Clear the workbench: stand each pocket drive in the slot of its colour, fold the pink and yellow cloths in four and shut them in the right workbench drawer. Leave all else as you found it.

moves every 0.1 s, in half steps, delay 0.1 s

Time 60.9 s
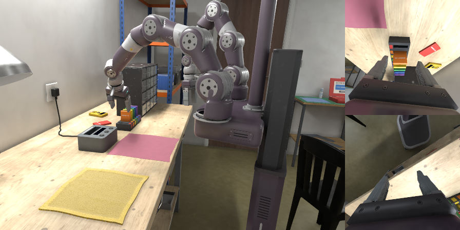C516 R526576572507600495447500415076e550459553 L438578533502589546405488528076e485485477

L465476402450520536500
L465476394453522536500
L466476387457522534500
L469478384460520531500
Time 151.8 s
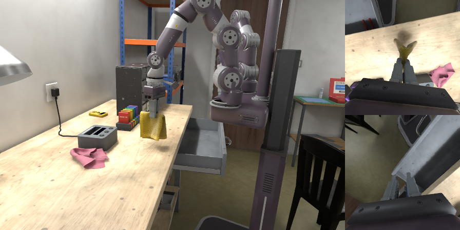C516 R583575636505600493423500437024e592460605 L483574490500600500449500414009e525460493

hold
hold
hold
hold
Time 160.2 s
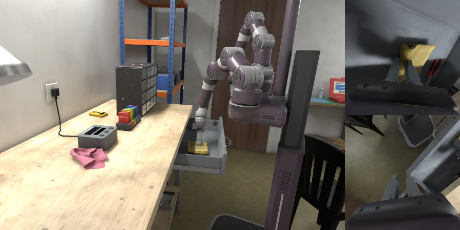C516 R606575643505600493423500437024e614460611 L544640575492589454485454413024e558529567

hold
L501496499
L503478508
Re501500499 L503456517503500500500e502460513
Re503502497 L503436517514500497500e496418504
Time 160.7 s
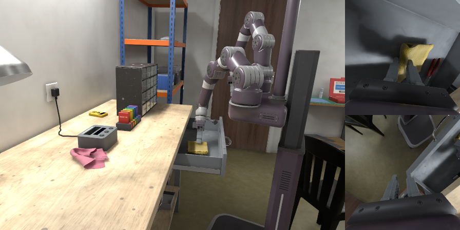C516 R606575643505600493423500437024e614460611 L544637577492589454485454413024e559528567

Re503502497 L503422511527500495500e494390480
L503412508535500494500
L502410507537500493500
L502412507535500494500
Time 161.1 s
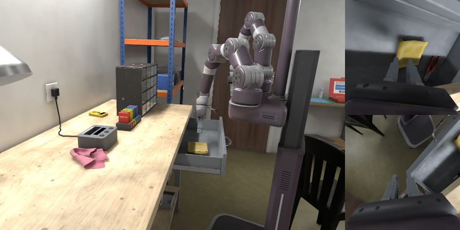C516 R606575643505600493423499437024e614460611 L544620580495596474484473405024e558507564

L502418507532500495500
L502448504520500496500
L501480501
hold
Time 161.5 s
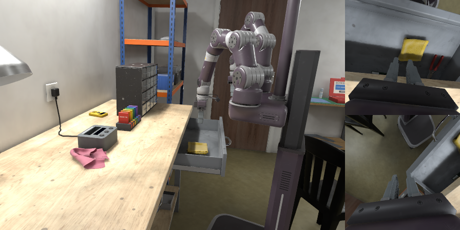C516 R606575642505600493423499437024e614460611 L545606582498600493483493402024e558489553

hold
L500500497
hold
L500498494
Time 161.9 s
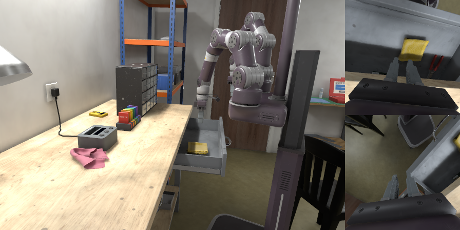C516 R606575643505600493423500437024e614460611 L545606582498600492483492402024e558489553

L497498494
hold
hold
L500498497501502499512
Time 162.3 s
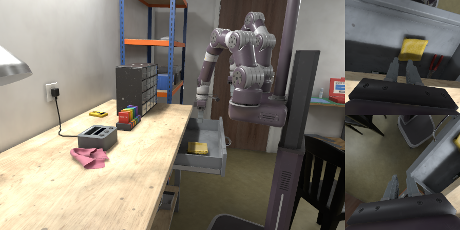C516 R606575643505600493423500437024e614460611 L544606581498600492483492402024e558489553

L494486497501516499500
L486472498501532499500
L473466500501546499500
L462466500501558499500
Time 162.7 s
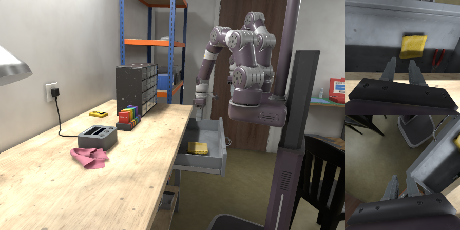C516 R606575643505600493423500437024e614460611 L542603582499600494467493406036e558487551

L455468502501562499500
L449470502501564499500
L448472501500564500500
L448474501500564500500
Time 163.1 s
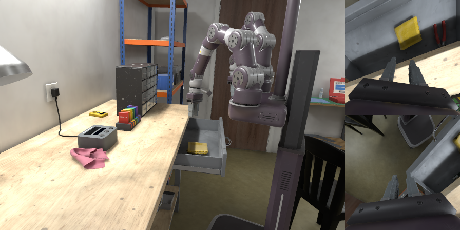C516 R606575643505600493423499437024e614460611 L532596582498600496428496430036e554483548

L448476498501564499500
L446474499501564499500
L449474499501564499500
L450476498500564500500
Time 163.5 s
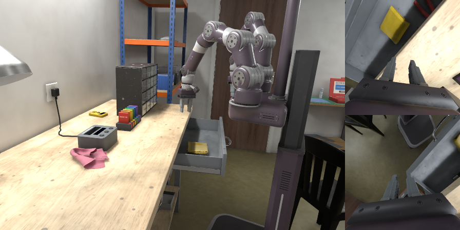C516 R606575643505600493423500437024e614460611 L520591583498600498404498471036e548482545

L450476498500564500500
L455478496501562499500
L459478497501560499500
L465480497501556499500
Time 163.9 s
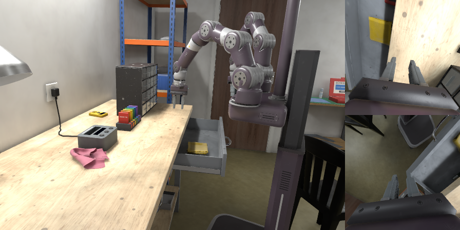C516 R606575643505600493423500437024e614460611 L510586583500600500401500517036e544482543

L477486495500546500500
L487490496500532500500
L494494497500518500500
hold
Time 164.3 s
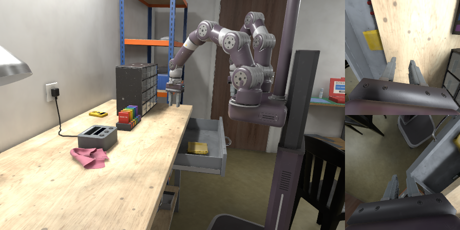C516 R606575643505600493423500437024e614460611 L505584583501600500411501546036e541482542

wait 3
L501498499
hold
hold
L503498497
hold
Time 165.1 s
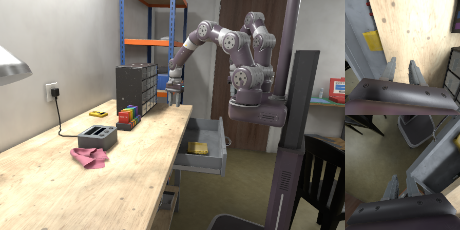C516 R606575643505600493423500437024e614460611 L505584583501600500412501547036e541482542

hold
B500502501
B502508503
B504517507
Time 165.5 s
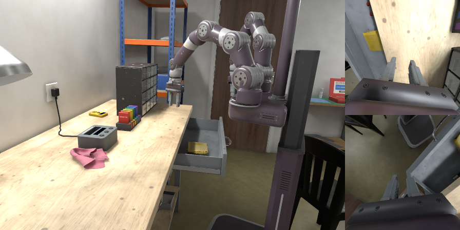C516 R606575643505600493423499437024e614460610 L505584583501600500412501547036e541482542

B506526511
B508535515
B510543518
B511549521
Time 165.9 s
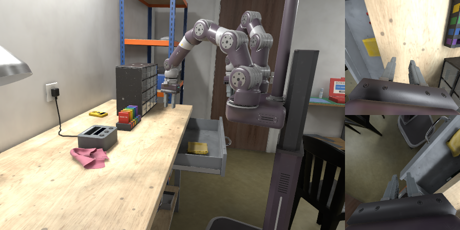C516 R595575634505600493425499434024e605460602 L497584571500600500410501544036e533482532

B512555524
B513560526
B514564527
B514567528
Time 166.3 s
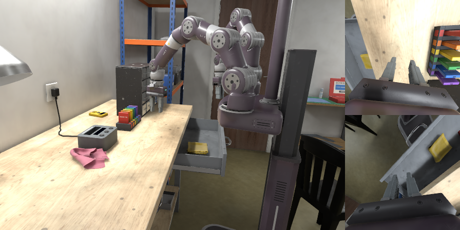C516 R573575614506600493429499429024e585460583 L479584545501600500407501538036e519482508

B514569529
B514569529
B514567529
B514565528
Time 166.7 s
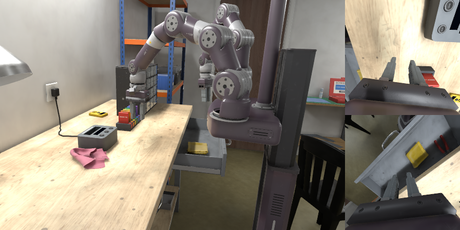C516 R547575587507600494436500423024e562460557 L460584509501600500404501530036e503482476

B514561526
B513557524
B511551522
B509545519
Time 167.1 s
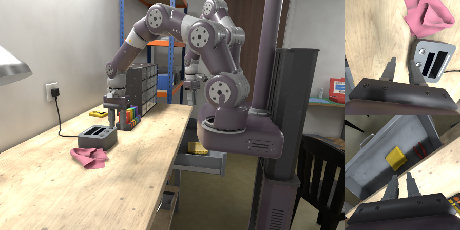C516 R526575560507600495442500418024e543460532 L445584476501600500402501522036e490482447

B508537516
B507529513
B505520509
B502511505
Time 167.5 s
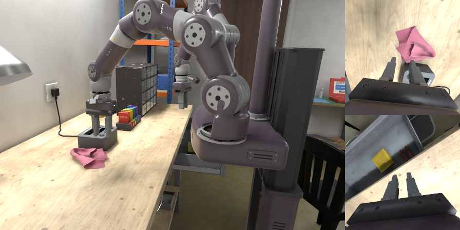C516 R514575542507600495446500416024e532460515 L437584454501600500401501517036e484482427

hold
hold
hold
hold
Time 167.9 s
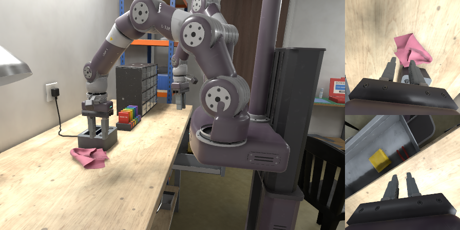C516 R512575540507600495447500415024e531460512 L436584451501600500401501516036e483482424

hold
hold
hold
hold
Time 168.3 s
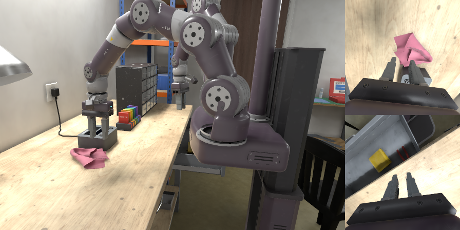C516 R512575540507600495447500415024e531460512 L436584451501600500401501516036e483482424

hold
L501498499
Re505508491 L503500491500504500491
L505504483500514500500
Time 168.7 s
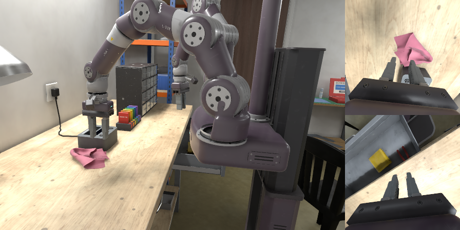C516 R512575540507600495447500415024e531460512 L436584451501600500401501516036e483482424

L509508476500520500500
L509514473501522501500
L509526473500524500500
L509534473499524501500
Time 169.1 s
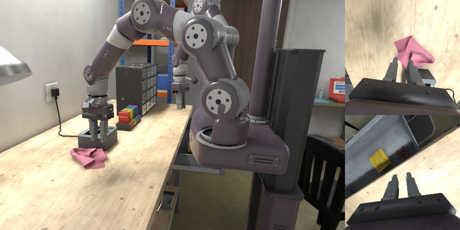C516 R512575540507600495447500415024e532461511 L437586447500600500404500529027e483482422

L507540471499524501500
L510548471500524500500
L508554477500518500500
L504558487
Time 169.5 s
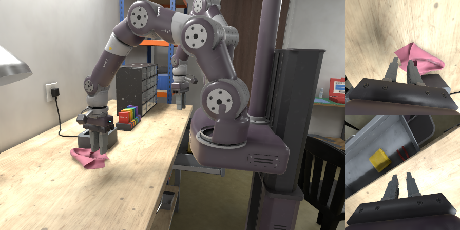C516 R512575540507600495447500415024e531461511 L439595441500600500411500546027e481486421

L501550496500502503500
L503536500
L503520500
L501506499
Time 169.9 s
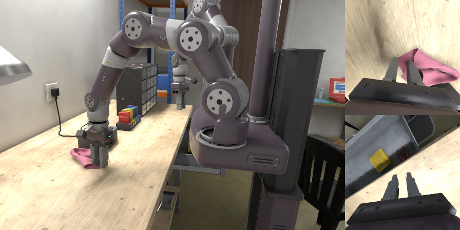C516 R512575540507600495447500415024e531461511 L439606440500600500413500549027e477492422

L503506497
hold
hold
L503506497501500499490
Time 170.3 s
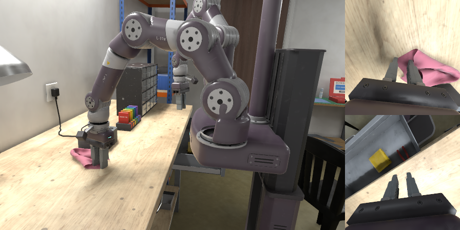C516 R512575540507600495447500415024e531461511 L439606440500600500413500549027e477492422

L503504497501500499490
L501504499500500500491
L501504499500500500491
hold
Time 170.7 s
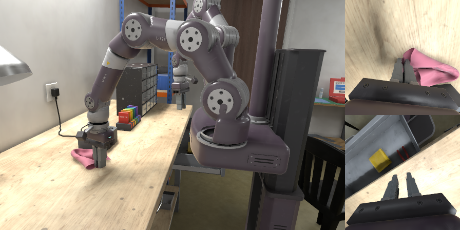C516 R512575540507600495447500415024e531461511 L439606440500600500413500549007e477492422

L501504499500500500495
hold
hold
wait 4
L501486499
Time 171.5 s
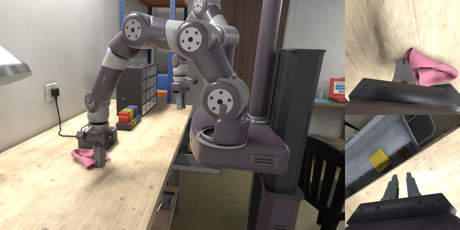C516 R512575540507600495447500415024e531461511 L439606440500600500413500549002e477492422

L500466497
L494442495502498504500
L491422492502496507500
L487400488502492510500
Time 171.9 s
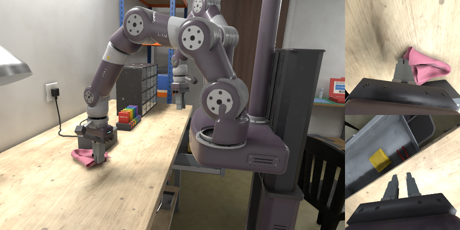C516 R512575540507600495447500415024e531461511 L439599440499600500413499549002e480488421

L484386485502490513500
L478378482503488517500
L471372478504486520500
L464368477505484521500
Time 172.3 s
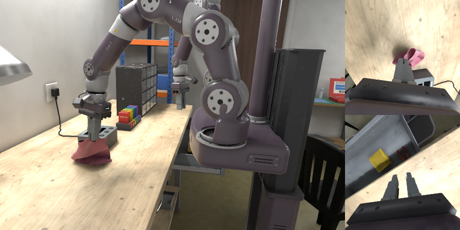C516 R512575540507600495447500415024e531461511 L435576437489599502410489543002e490474414

L461366477506482520500
L457368476508482521500
L452368478509482519500
L451372479508482518500
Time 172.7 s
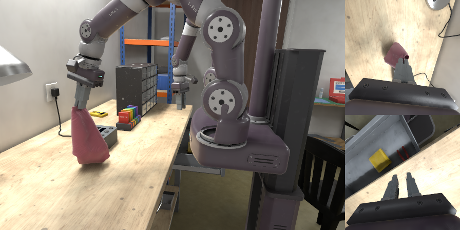C516 R512575540507600495447500415024e531461511 L426548433473596505409473530002e501464408

L453382483508484515500
L459402489508486512500
L464424494506490508500
Re501500499 L476452497503494506500e487490502
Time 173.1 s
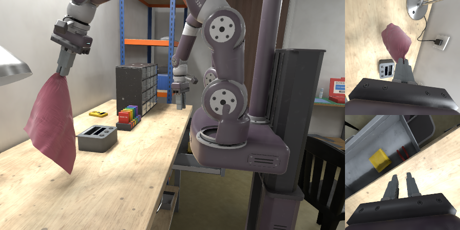C516 R512575540507600495447500415024e531461511 L416524430462592507409462518002e503460405

L487476499
hold
hold
hold
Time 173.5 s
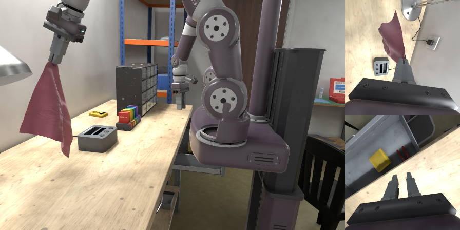C516 R512575540507600495447500415024e531461511 L412517430460591507410459515002e501459405

hold
hold
hold
hold
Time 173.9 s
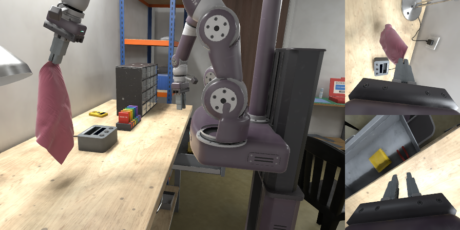C516 R512575540507600495447500415024e532461511 L412517430460591507410459515002e501459405

hold
hold
hold
hold
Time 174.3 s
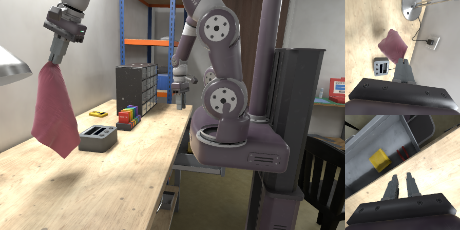C516 R512575540507600495447500415024e532461511 L412517430460591507410459515002e501459405

hold
hold
hold
hold
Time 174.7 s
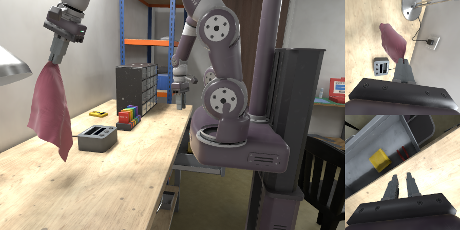C516 R512575540507600495447500415024e532461511 L412517430460591507410459515002e501459405

hold
hold
hold
hold
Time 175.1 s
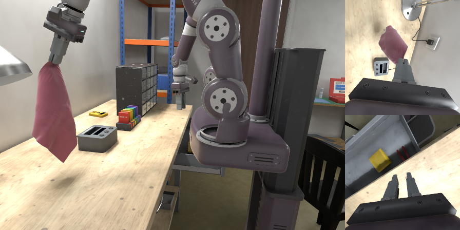C516 R512575540507600495447500415024e532461511 L412517430460591507410459515002e501459405

hold
hold
hold
hold
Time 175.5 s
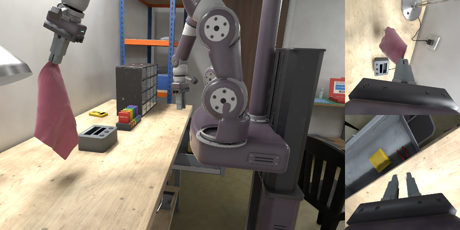C516 R512575540507600495447500415024e532461511 L412517430460591507410459515002e501459405

hold
hold
hold
hold
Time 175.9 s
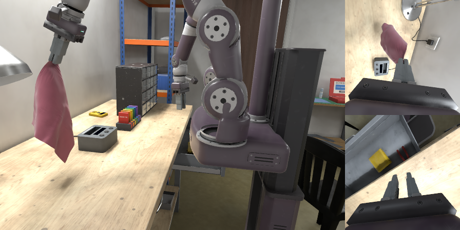C516 R512575540507600495447500415024e532461511 L412517430460591507410459515002e501459405

hold
hold
hold
hold
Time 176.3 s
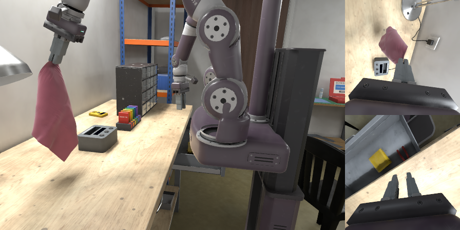C516 R512575540507600495447500415024e532461511 L412517430460591507410459515002e501459405

hold
hold
hold
hold
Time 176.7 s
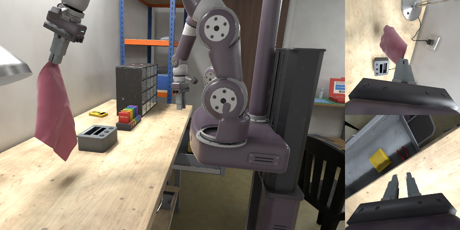C516 R512575540507600495447500415024e532461511 L412517430460591507410459515002e501459405

hold
hold
hold
hold
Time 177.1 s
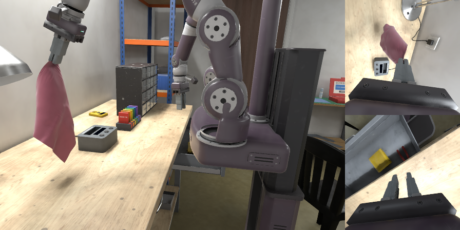C516 R512575540507600495447500415024e532461511 L412517430460591507410459515002e501459405

hold
hold
hold
hold
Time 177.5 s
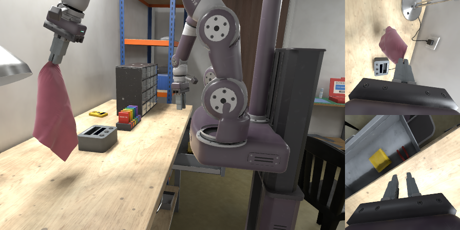C516 R512575540507600495447500415024e532461511 L412517430460591507410459515002e501459405

hold
hold
hold
hold
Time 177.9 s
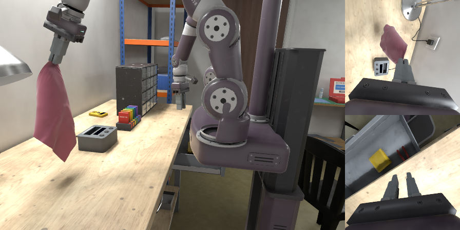C516 R512575540507600495447500415024e532461511 L412517430460591507410459515002e501459405

R498498493500496500508 L504516498
R492498488500490500500 L508536497
R486498479499482501500 L518554495
R481498471500476503500 L531564493500502500500
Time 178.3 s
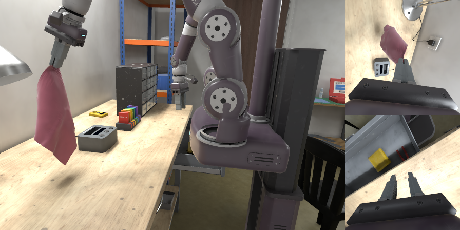C516 R511575539507600495450500413032e531461511 L413521430460591507410459515002e502460405

R473496461500466503500 L545572490499502499500e521490495
R466496452499456501500e489496476 L558576488498500496500
R458496445497452503500 L566582488500500494500e521498495
R454498441499448504500 L572586487500500492500e517500497
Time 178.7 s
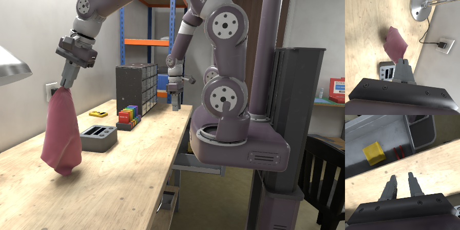C516 R505575531508600497473499404032e529460507 L421537428461592506410460516002e506459404

R451496435499444504500 L577588487498500490500e513500498
R448498433497440503500 L582592486500500489500e508508500
R445496430496438504500 L583592484500500489500e504510501
R445496430496436504500 L586590484498500490500e500512503
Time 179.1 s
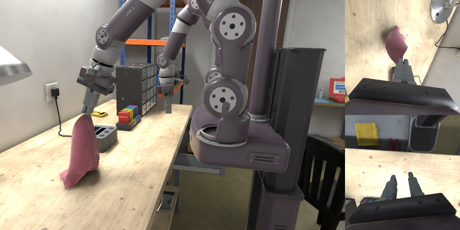C516 R495575518507600500514499401032e525460501 L437556425467594506407466516002e509459404

R445496430496436504500 L587588485498500490500e493514507
R445498430496436504500 L586586487498500490500
R444498429496436504500 L584584486498500490500
R444496429496438504500 L582578486498500490500
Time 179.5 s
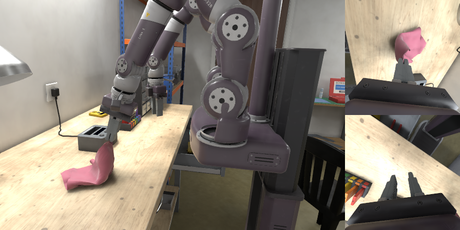C516 R483574503505600501557498418032e520461495 L456576422473596504405473516002e508463405

R448496433496442504500 L577572487500500489500
R454498438497446503500 L573564489500500489500
R457498444497448503500 L568558489498500490500
R458498448497452503500 L558548491498500490500
